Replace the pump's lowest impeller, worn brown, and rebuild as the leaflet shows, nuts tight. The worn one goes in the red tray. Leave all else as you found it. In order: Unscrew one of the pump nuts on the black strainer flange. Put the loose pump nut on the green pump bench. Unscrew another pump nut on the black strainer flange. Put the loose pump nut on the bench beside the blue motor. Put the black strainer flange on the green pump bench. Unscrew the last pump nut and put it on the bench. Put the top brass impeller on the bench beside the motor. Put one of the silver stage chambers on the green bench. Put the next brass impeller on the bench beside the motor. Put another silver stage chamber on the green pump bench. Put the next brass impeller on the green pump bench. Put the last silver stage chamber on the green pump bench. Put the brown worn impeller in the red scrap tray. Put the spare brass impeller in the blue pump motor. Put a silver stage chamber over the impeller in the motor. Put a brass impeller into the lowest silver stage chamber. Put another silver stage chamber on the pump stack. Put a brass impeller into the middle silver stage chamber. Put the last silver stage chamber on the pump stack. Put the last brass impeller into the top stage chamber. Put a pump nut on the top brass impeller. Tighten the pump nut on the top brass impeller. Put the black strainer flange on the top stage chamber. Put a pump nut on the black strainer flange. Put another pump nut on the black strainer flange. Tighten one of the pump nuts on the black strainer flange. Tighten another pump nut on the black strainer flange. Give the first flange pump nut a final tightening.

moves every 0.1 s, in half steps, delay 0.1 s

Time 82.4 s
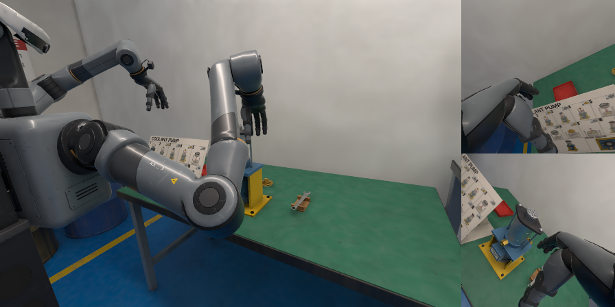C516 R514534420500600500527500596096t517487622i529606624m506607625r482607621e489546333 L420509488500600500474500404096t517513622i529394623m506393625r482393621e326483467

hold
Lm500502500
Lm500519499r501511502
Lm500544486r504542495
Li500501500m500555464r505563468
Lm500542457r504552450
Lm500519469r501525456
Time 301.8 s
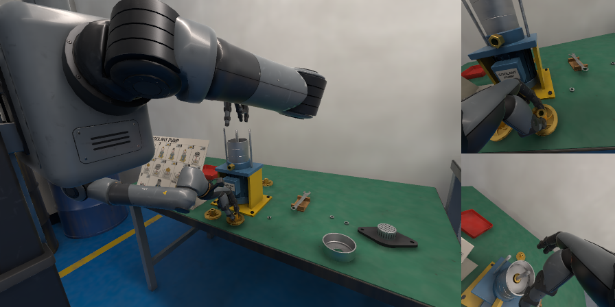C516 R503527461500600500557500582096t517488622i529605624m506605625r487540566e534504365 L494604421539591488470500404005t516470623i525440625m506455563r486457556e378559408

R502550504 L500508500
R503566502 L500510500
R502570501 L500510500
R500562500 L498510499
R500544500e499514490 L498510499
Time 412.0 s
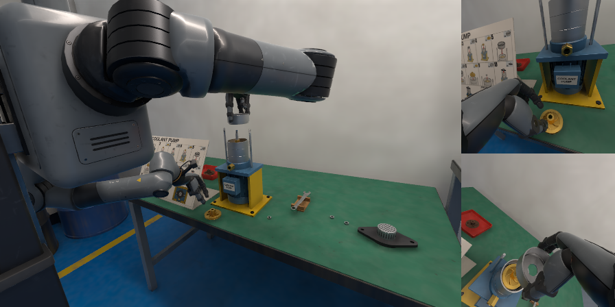C516 R504524459501600499556500583078t518501624i528596625m506595625r486543556e537496363 L467593432541591500501500400012t517474624i525434625m506456575r487460567e360557387

L501504498
hold
hold
hold
hold
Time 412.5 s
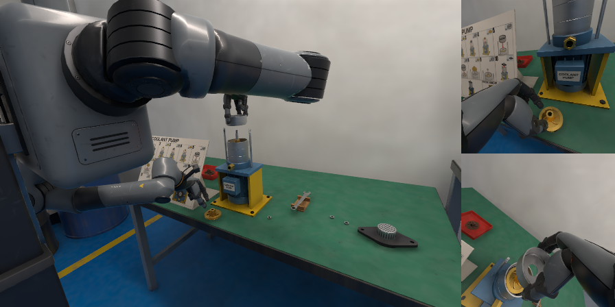C516 R502525461500600500557500582078t517501624i528595625m506595625r486543556e536496365 L467596432541591502505500400012t517474624i525434625m506456575r487460567e361557386

hold
R498516499 L513514513500512500500
R498534499 L528530524500524500500
R499550502 L526538523500522500500
R499554502 L516538517500514500500
R499548497 L506534506
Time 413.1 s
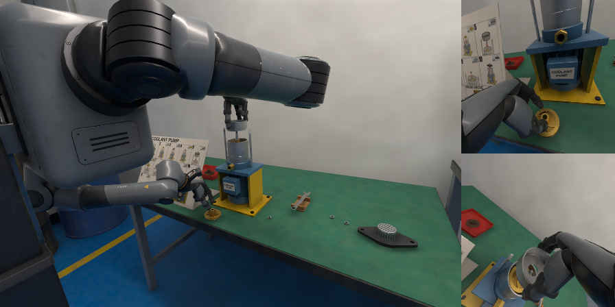C516 R502531461500600500557500582078t517501624i528595625m506595625r486543556e535499364 L472601435541591497492500400012t517474624i525434625m506456575r487460567e362558392

R499534497t499512501i500495500 L500526500501502498500t500497500i500503500
R500522500e499506497 L499514497t500499500i500506500
R500512504e500500500
R498504503e499500502 L500500500i500506500
R494504501e499500502 Lt500498500i500502500
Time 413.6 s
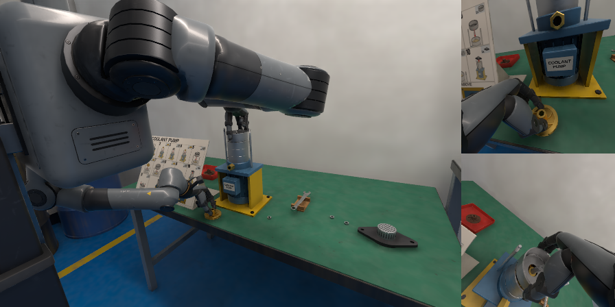C516 R502540461500600500557500582078t515500624i528594625m506595625r486543556e535503363 L472607436541591496489500401009t517473624i525438625m506456575r487460567e362558394

R496506500t502513501i500497501m500495500 Lt500493499i499506498m500500499r500500499
R496506495 Lt501488497i499510496m500500497r500500497
R499506494 Lt501486496i499513495
R503504495 Li499512495m500500497r500500497
R507504497 Lt503486496i499513495m500500497r500500497
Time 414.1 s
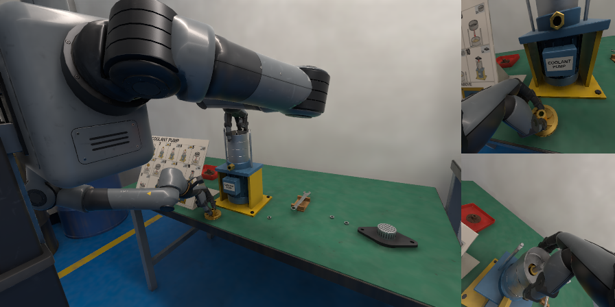C516 R502541461500600501557499582078t516501624i528596625m506596625r486543556e535503362 L472607436541591496489500401006t516471623i525441625m506456573r487460564e362558394

R507506500 Lm500500497r500500497
R508506502 Lm500500497r500500497
R507506504
R506506506 Lm500500497r500499497
R501506506
